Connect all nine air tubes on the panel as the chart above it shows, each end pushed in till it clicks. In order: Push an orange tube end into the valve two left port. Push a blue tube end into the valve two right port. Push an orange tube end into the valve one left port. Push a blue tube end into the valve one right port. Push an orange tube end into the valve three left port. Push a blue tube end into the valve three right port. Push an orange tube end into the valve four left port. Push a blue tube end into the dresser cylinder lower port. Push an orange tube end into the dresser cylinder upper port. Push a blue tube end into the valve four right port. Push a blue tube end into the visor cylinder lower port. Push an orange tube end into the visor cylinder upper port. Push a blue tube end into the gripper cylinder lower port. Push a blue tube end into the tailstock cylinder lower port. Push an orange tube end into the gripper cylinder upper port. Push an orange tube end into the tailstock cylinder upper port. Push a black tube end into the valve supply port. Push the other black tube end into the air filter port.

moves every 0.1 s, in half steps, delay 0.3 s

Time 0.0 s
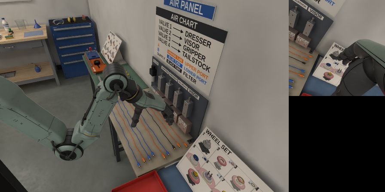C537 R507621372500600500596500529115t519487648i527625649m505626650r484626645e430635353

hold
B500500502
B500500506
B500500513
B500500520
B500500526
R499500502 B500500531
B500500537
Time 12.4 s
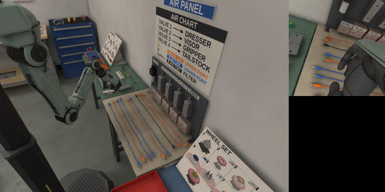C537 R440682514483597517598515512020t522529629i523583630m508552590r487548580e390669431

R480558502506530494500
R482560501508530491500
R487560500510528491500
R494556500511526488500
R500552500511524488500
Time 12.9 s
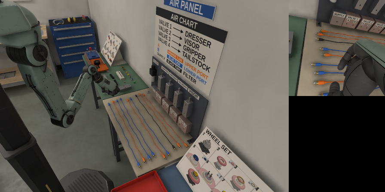C537 R436696515493597525599510489020t522529629i523583630m508552590r487548580e385670424

R502548499513520488500
R502538499511516488500
R502526499510510491500
R502512499505506496500
R501504498502502499500
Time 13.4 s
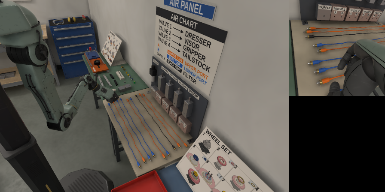C537 R437709515508594534595502470020t522529629i523583630m508552590r487548580e384670419

hold
hold
R503508510499502496500
R506516519498502492500
R508522525495500491500
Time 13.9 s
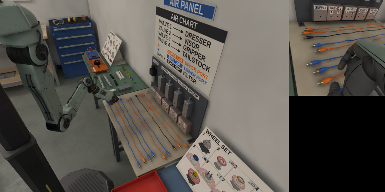C537 R437711515513592537594501467020t522529629i523583630m508552590r487548580e383670417

R508524525496500493500
R507522515498502494500
R503518503
R499518498
R499516498
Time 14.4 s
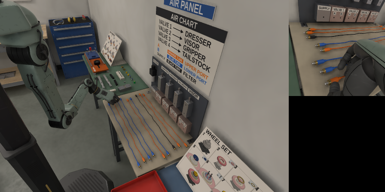C537 R439716521519592534594494466020t522529629i523583630m508552590r487548580e384670422

R500514500
R500512500
R500510500
hold
hold
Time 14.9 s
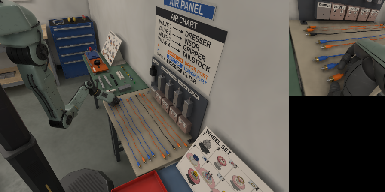C537 R439720521520592535593493465019t522530628i523583630m508552590r487548580e384670423

R500504500
Rt499499502
hold
R502504499
Rt499498502
R500504500
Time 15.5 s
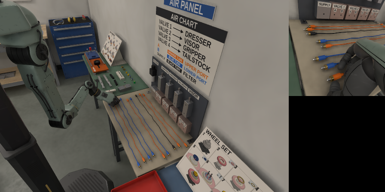C537 R439720521519592535594493465019t523530628i523583630m508552590r487548580e384670423

Rt499501501i500498500
Rt500504500i501495500
R500506500t500504500
Ri501495500
Rt499502500i500496500
hold
R502504499t499502500
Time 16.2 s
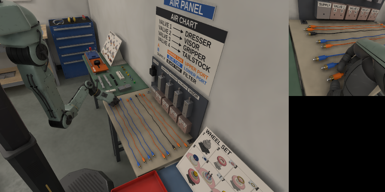C537 R439720521519592535593493465013t523533628i524578630m508552590r487548580e384670423

Rt499503501
Rt500501500i501497499m500500499r500500499
Rt500503499i501494498m500500496r500500496
Rt500505498i501493497
Rm500500496r500500496
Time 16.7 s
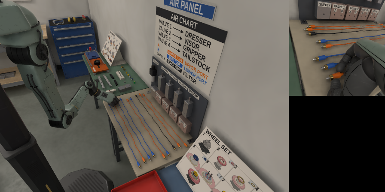C537 R439720521520592535593493465008t523536628i524575630m508552589r487548580e384670423

Rt500502500i500498500m500500496r500500497
R500502500t500498501i500501502m500500496r500500497
Rt500499501m500500496r500501497
Rt499499501i500500501m500500498
Ri499504500m500500501r500501500
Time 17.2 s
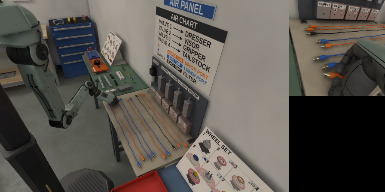C537 R439721521520592534593493465001t523540627i525569628m508552583r487548574e384670423

Rm500500503r500500502
Rt499498501m500500503r500500503
Rt499497502i499502501m500500507r500499507
Rt499496502
Rt499500502i500499501
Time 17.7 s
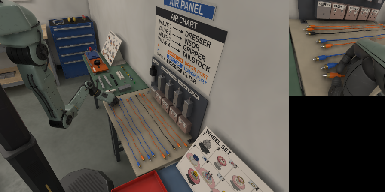C537 R439721521520592534593493465003t523540627i524573630m508552583r487549573e384670423

Rt499503501i500495500
Ri501495500m500500501
R500504500t500503501i501495500
R502504499t500498501i500499500
Rt500500499i500498498m500500499r500500499
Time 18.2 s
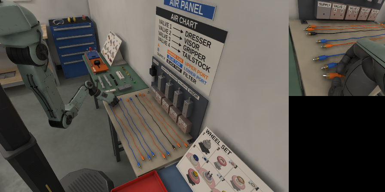C537 R439721521520592535593493465001t523541628i524572631m508552589r487548580e384670423

Rt500503498i501495497m500500496r500500496
Rt500506498i501494497
Rm500500496r500500496
Rt500507498i501495498m500500496r500500497
Rm500500496r500500497
